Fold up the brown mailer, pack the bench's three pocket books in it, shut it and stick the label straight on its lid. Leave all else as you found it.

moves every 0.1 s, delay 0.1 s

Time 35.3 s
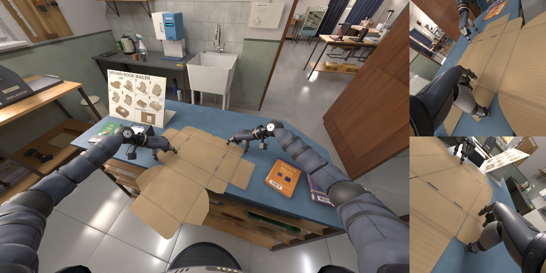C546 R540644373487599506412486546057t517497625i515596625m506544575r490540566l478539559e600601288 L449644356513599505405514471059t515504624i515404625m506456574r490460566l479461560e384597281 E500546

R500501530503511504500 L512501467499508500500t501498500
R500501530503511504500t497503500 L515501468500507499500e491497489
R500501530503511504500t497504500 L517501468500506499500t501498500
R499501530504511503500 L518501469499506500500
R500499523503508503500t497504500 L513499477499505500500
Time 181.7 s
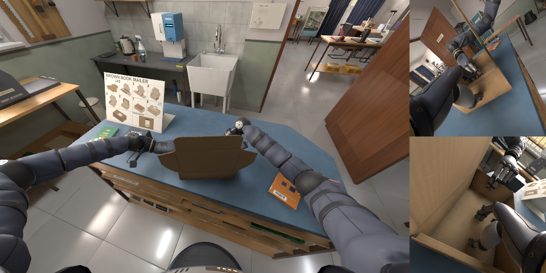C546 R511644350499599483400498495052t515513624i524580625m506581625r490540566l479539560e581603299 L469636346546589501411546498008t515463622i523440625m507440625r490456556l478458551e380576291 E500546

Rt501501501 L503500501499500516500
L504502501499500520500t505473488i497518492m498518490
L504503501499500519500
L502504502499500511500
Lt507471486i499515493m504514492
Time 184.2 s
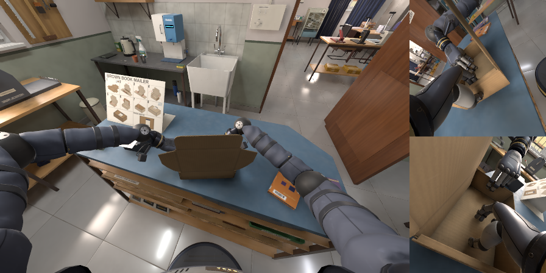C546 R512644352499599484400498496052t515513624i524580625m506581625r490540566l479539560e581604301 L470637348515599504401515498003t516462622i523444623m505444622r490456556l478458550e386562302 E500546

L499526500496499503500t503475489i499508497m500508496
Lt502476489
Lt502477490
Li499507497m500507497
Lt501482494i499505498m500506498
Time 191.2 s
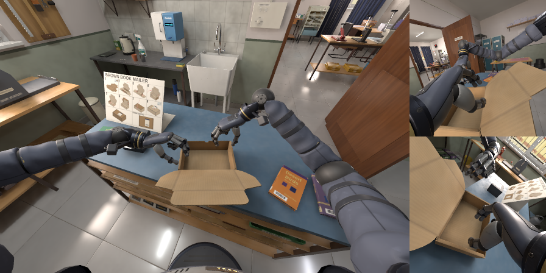C546 R521608349495599488401497510052t515513624i524580625m507581625r490540566l479539560e594591299 L474601327566568468425556463036t515479624i524428626m506428625r490460566l479461560e371564281 E500546

R540458495506518505500 L462465516509486517500
R540458495506517505500 L460464515509486518500
R540459496505517504500 L461465516509486518500
R540459497505518504500 L462465517509485518500
R539459496506518505500 L463465517509485518500e496481483
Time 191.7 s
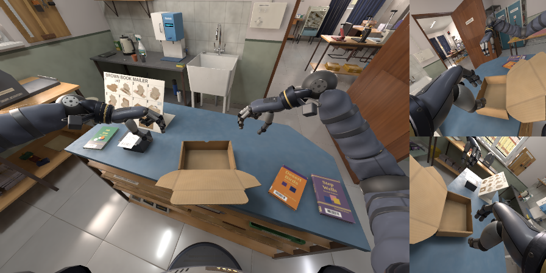C546 R543585347485599502410486541051t515513624i524580625m506581625r490540566l479539560e613584287 L453583339548587494422540452036t515479624i524428626m506428625r490460566l479461560e364550268 E500546

R539459495506517505500 L462465516509485518500
R535465496505515504500 L467470514508487516500
R519480498 L481483508505493510500
R505494500500503500500
L499502502
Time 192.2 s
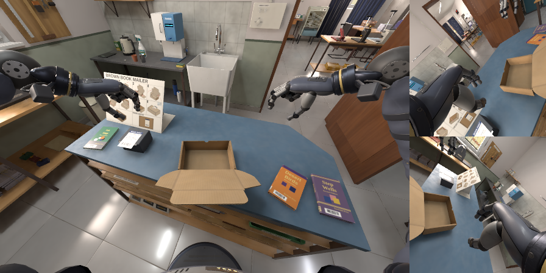C546 R560566346480597516426474562051t515513624i524580625m506581625r490540566l479539560e623576276 L435567347521596517426527439036t515479624i524428626m506428625r490460566l479461560e362543262 E500546

R500501502500500500500
R500501500
hold
hold
hold
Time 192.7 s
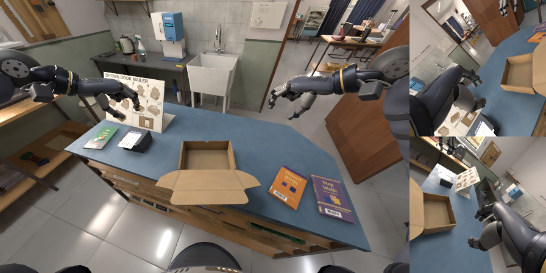C546 R560566346480597516426475563051t515513624i524580625m506581625r490540566l479539560e624576275 L435567347520596516425526439036t515479624i524428626m506428625r490460566l479461560e362543262 E500546

L500500499
R500499500
hold
hold
hold
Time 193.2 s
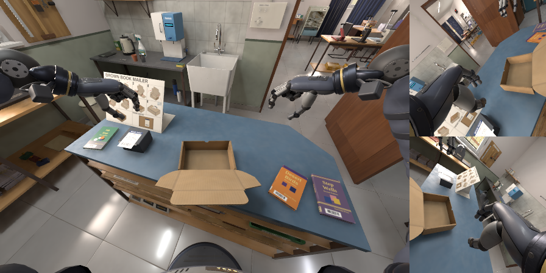C546 R560566346480597516426475563051t515513624i524580625m506581625r490540566l479539560e624576275 L435567347520596516425526439036t515479624i524428626m506428625r490460566l479461560e362543262 E500546

hold
Rt500497501i500505500m500501500
Rt500483500i500520497m500512499r499500506l501499503
Rt499468495i499536490m499529494r498515534l500502521
Rt500460485i497535487m498539488r495553548l496527543
Rt500469484i497528486m498534486r498579532l489567533
Rt499483487i498516490m499519490r500573503l490578503
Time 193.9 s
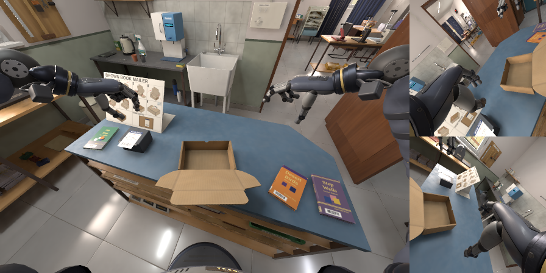C546 R560566346480597516426475563096t515482620i523614617m505609620r488556603l478542586e624576275 L435567347521596516425526439036t515479624i524428626m506428625r490460566l479461560e362543262 E500546

Rt500494494m499510493l494553483
Rt500497497r501516492l500523483
Rt501502501i500498501m500499501r500501501l502504496
R507513493499499498500t500504504i500495504m500496504r500496504l503498502
R516531484498498496500m500496504r500494505l502497503
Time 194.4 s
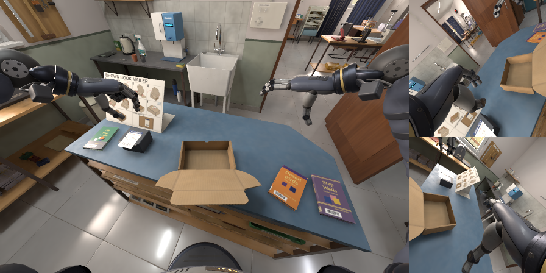C546 R560566346480597516426475563096t515465607i521629607m504630609r488629606l469622587e624576275 L435567347521596516425526439036t515479624i524428626m506428625r490460566l479461560e362543262 E500546

R521542479497498496500t500503503i500497503m500495504r500494505l501498502e519497456
R523543477496497496500t500503502i500496503m500495504l501498502
R523543477496497495500t500503503i500496504m500495504l501498502
R521544478496497495500t500503502i500496503e515470456
R520543479496497496500t500503502m500499501e514440459
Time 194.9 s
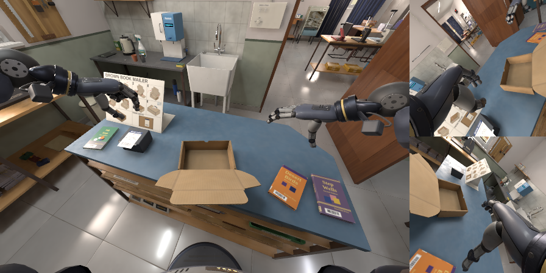C546 R571586335487599510422484560096t515471613i521622613m504622616r488621613l472618591e632573254 L435567347521596516425526439036t515479624i524428626m506428625r490460566l479461560e362543262 E500546

R520542479497497496500t500501500m500499500e507419470
R521542479497498495500t500501501m500500499
R522543479497498495500t500502501i500498501m500499500
R523544478496498495500t500500501i501500500m500501500
R523544478496498495500t500499500
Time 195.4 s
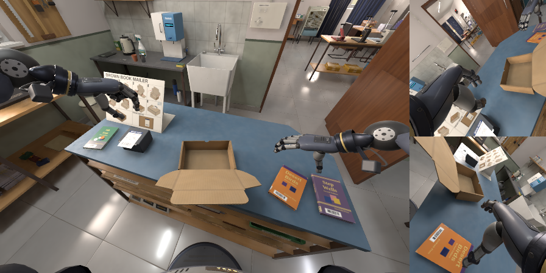C546 R582610323495600504418494557096t515474615i521620615m504620616r488621613l472617592e635543240 L435567347521596516425526439036t515479624i524428626m506428625r490460566l479461560e362543262 E500546

R517532484497498497500t500499499i500501500
R507514492
R501502498500500499500
hold
hold
